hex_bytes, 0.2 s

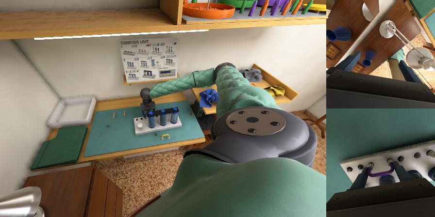R -111 764 649, 2 100 -8, 97 0 24, 70. L -641 326 -115, 0 100 0, 73 0 68, 110. Base. Head -43 46. Camera 840, 0 73 69, 100 0 0

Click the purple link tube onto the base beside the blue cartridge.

7F87FF7FA8008008004227F77F97FF800800800000800800800800800
